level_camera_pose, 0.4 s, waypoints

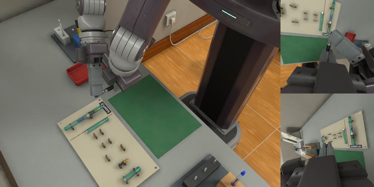R -117 563 410, 5 66 -75, -45 68 57, 5. L -65 566 438, -20 94 27, -58 -33 75, 9. Base. Camera 721, 0 81 58, 100 0 0
R471641353505566425455568557005 L484642359480594527442467575009 B500500500

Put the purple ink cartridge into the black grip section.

R471641353505566425455568557000 L479642356481595526441468574000
